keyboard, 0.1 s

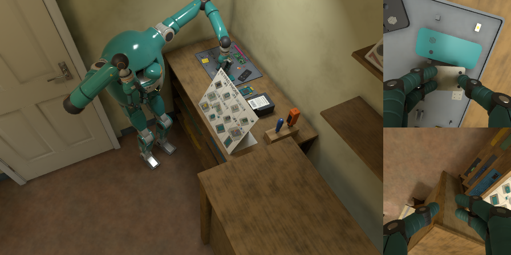R -275 1039 880, 20 97 -16, 50 4 87, 22, tips 0 -20 145, 12 19 146, -12 19 147. L 174 1384 1456, 0 100 0, -82 1 -58, 28, tips 0 24 146, 12 -22 147, -12 -22 147. Base. Camera 2275, -2 82 58, 100 3 0

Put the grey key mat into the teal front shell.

L> d5 s8 q8 x15
